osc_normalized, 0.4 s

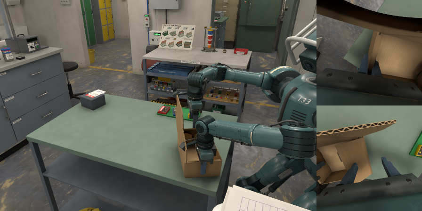R 509 -110 131, 1 -4 -100, -1 -100 4, 70. L 515 117 37, 1 1 -100, -3 -100 -1, 9. Base. Camera 729 842 706, -5 -89 -45, -100 7 -3

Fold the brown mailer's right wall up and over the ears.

[0.011, 0.065, -0.052, -0.052, 0.008, -0.005, -0.49, 0.000, 0.000, 0.000, 0.000, 0.000, 0.000, 1.00, 0.000, 0.000, 0.000]
